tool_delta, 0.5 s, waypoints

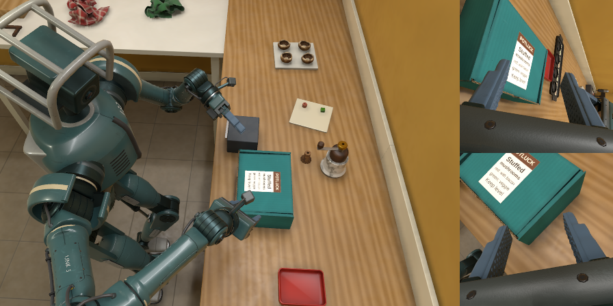R 53 870 435, 43 72 55, 78 1 -63, 60. L 43 857 716, 68 40 -61, -4 -81 -58, 60. Base. Camera 1054, 1 81 59, 100 -1 0

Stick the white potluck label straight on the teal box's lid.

done
